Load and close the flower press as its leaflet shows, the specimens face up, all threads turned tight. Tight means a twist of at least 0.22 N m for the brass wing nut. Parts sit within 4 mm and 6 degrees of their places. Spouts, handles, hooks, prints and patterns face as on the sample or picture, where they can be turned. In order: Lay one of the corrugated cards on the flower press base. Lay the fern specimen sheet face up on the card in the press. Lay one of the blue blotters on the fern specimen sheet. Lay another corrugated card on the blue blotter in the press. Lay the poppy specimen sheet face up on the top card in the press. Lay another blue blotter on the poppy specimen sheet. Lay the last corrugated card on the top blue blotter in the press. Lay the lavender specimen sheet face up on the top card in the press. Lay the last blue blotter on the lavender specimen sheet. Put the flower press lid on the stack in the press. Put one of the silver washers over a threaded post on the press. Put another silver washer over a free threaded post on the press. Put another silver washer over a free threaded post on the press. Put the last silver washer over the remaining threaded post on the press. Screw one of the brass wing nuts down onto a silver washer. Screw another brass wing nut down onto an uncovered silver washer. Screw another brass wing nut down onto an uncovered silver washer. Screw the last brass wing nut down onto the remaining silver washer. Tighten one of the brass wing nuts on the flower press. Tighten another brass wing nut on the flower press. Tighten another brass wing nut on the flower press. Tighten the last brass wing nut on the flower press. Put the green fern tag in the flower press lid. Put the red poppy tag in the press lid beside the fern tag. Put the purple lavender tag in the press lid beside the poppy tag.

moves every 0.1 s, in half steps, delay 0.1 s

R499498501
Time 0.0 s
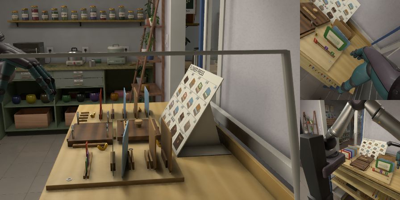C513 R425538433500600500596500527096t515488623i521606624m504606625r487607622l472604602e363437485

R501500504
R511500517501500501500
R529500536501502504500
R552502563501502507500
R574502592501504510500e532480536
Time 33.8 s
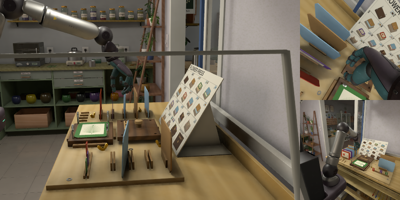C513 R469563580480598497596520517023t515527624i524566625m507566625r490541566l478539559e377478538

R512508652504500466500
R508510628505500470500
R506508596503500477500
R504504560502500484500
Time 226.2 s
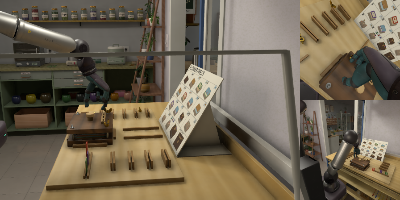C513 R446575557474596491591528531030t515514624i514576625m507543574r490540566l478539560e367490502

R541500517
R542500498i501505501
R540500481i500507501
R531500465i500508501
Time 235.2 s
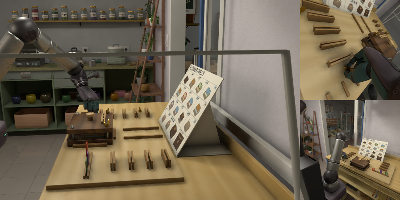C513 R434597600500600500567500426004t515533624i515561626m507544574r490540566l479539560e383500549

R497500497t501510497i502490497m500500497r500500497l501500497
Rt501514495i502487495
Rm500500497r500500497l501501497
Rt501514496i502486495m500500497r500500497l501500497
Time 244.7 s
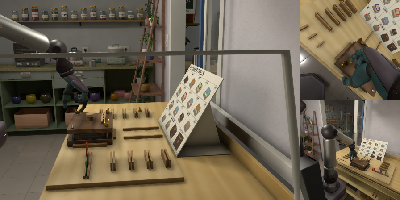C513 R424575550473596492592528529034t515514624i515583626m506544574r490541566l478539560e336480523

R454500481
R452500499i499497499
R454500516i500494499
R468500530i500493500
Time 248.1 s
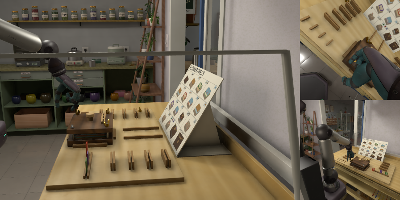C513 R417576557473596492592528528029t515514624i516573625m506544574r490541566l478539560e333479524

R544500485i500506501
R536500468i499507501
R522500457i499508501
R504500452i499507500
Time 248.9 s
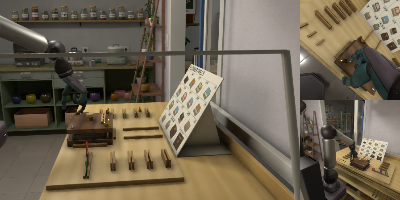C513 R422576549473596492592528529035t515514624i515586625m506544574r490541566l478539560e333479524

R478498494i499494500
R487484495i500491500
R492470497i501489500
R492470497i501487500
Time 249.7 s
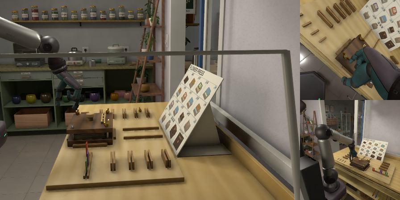C513 R419572548473596492592528528029t515514624i515574625m506544574r490541566l478539560e328480526

Ri500505500
R504498504t500511500i500495500
R514498514501500499500t500502500i500498500
R535498536502500496500t501512499i501488499m500500499r500500499l501501498
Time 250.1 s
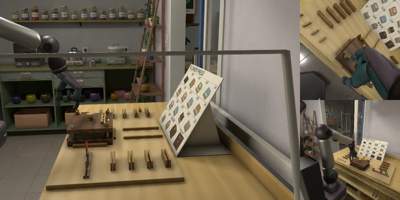C513 R419572548473596492592528528025t515519624i515576625m506544574r490541566l478539560e329479525

R558496561502500493500t500503500i500496500m500500501r500500501l501500500
R580494584503498492500i500496500m500500501r500500501
R598492603503498489500t499502501i499498501
R606492614505498487500t501515496i502484496m500500499r500500498l500500499
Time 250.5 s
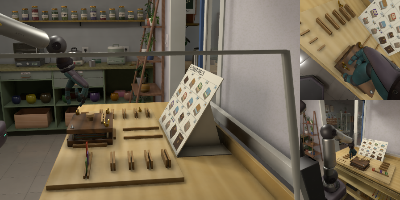C513 R429571559477597492592525529018t515523624i516570625m506543574r490540566l479539560e343480521

R612494620506498486500t500502500i500498500m500501500r500499500l500500499
R612498620506498486500m500500501r500499500
R612506620506498486500m500500501r500500501
R609520617505498487500l500500501
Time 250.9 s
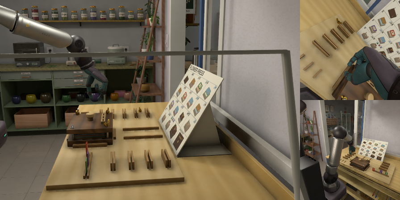C513 R447570578483598495594518531012t515527624i516566625m506544575r490540566l479539559e365486523

R608534616503498486500
R606546614503498486500
R605554613505498485500
R605558610506498486500
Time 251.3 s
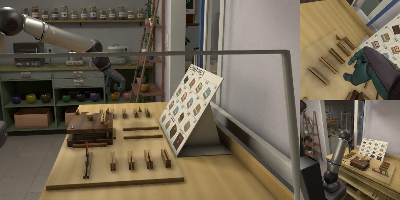C513 R465576598490599497594511532014t515526624i516567625m506544575r490540566l479539560e383497534

R604560608505498487500
R597558601505498487500
R583556587503500489500
R562548565503500492500
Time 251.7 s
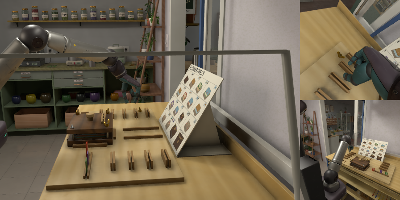C513 R482586616496600499594504533014t515526624i516567625m506544575r490540566l479539560e396513548

R539536541502500493500
R521522519
hold
hold
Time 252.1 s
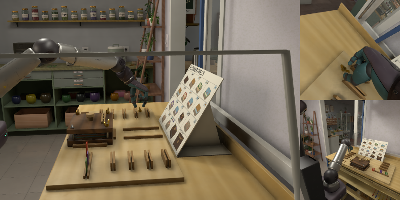C513 R489592624499600499594501533014t515526624i516567625m506544575r490540566l479539560e400520554

R500498500501500499500
hold
hold
R497510497501492499500
R494522497500486500500
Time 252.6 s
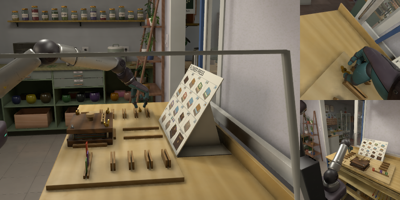C513 R489593624500600500594500534014t515526624i516567625m506544575r490540566l479539560e400520554

R496528496500486500500
R497524497
hold
hold
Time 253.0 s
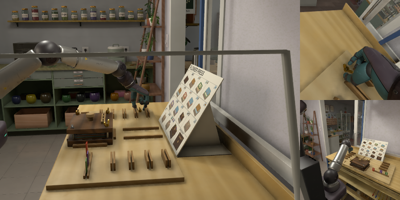C513 R489597624500600500592500540014t515526624i516567625m506544575r490540566l479539560e401522552

R497500497
hold
Ri499501500
hold
R499500499500498500500t500505500i500496500
R499500499500494500500
Rt500505500i500495500e510510488
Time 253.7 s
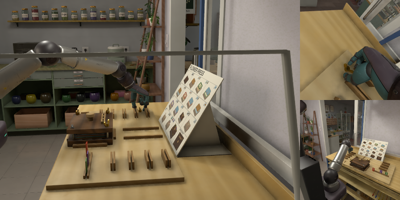C513 R489597624500600500591500540012t515528624i515567626m506543575r490540566l479539560e401522552

Rt500504500i500494500
R497500497t500504500
R497500497500498500500t500504500i501494500
Rt500504500i501493500
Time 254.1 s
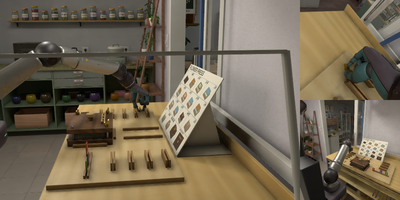C513 R489597624500600500591500542004t515533624i515562626m506543575r490540566l479539560e402522550

Rt500501500i501497499
Rt500506498i501492497m500500499r500500499l500500499
Rt501511496i502488495m500500497r500500497l501500497
Rt501515495i502485495
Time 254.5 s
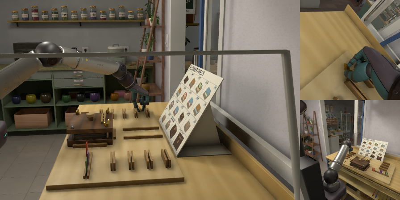C513 R489597624500600500590500543002t515534625i516560626m506544574r490540566l479539559e403522550

Rm500500497r500500497l501501497
Rm500500497r500500497l501500497
Rm500500497r500500497l501500497
R497498497m500500497r500500497l500500498
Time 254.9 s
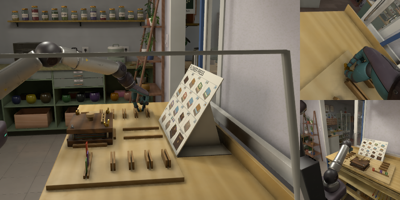C513 R489597624500600500590500543001t515535624i516559626m506544570r490540562l479539555e403522550

R497492497m500500497r500500497l500500498
R496480496
R493458487m500500497r500501498l500501498
R488432476500496500500
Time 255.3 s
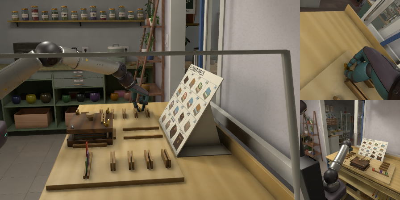C513 R489596624500600500590500543002t515535624i516559626m506544567r490540559l479539553e402521550

R477408456500494500500m500500497r500501498
R468394437500490500500
R454396414500486500500m500501498r499501499l500501499
R443410397501484501500
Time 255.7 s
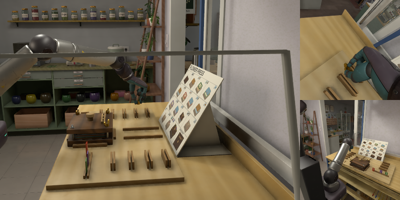C513 R486581617500600500589500546002t515535624i516559626m506544564r490541557l479540552e397510540

R435436380501480501500
R428460367500478500500t502514495r500502499l500501500
R423480358500478500500
R419492354500478500500
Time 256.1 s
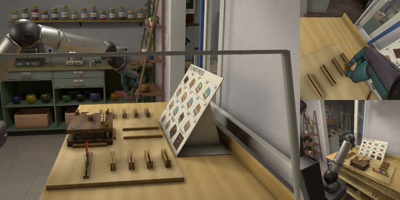C513 R476571597500600500583499556002t516535624i516559626m506545563r490542556l478542551e386498521

R419498351499476501500e424468377
R417500350499476501500e424480377
R420500350500476503500e419488378
R417498350501476501500e415496385
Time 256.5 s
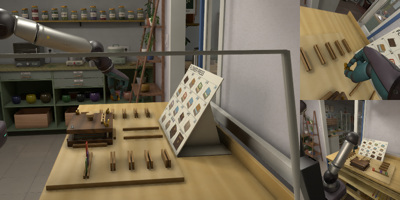C513 R463571573500600500575500566002t516535624i516559626m506545563r490543556l478542551e373493501

R419498351501476501500e411504389
R419498351500476500500e408512392
R419500351500476500500
R420500350501476501500
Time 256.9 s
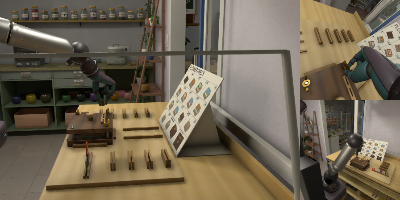C513 R451571549500600500566500575002t516535624i516559626m506545563r490543556l478542551e358494483

R420504350501476501500
R423508355501476501500
R429518371500478500500
R442524393500482500500
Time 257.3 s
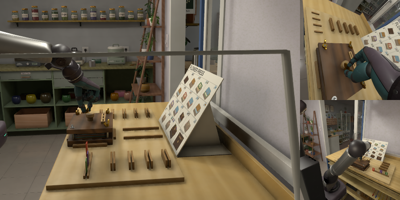C513 R438572525500600500555500583002t516535624i516559626m506545563r490543556l478542551e344500469

R459524425499488501500
R474520456499492501500
hold
R495506491
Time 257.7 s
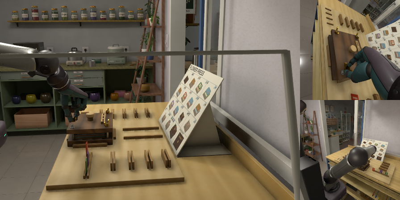C513 R432576512500600500549500587002t516535624i516559626m506545563r490543556l478542551e339504463

hold
hold
R497498500
hold
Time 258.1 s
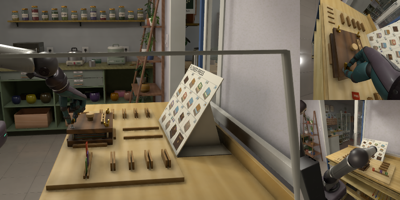C513 R432576512500600500549500587002t516535624i516559626m506545563r490543556l478542551e339505463

R497500500500498500500
R500502500500496500500
R500504500
R500506500500496500500
hold
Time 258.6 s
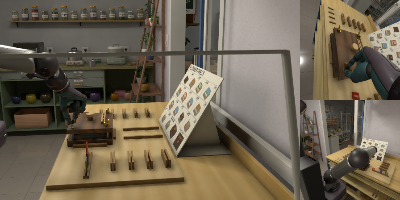C513 R432577511500600500547500588002t516535624i516559626m506545563r490543556l478542551e339505462

R499506501t500513496
R499506501
R499508501
R497510500
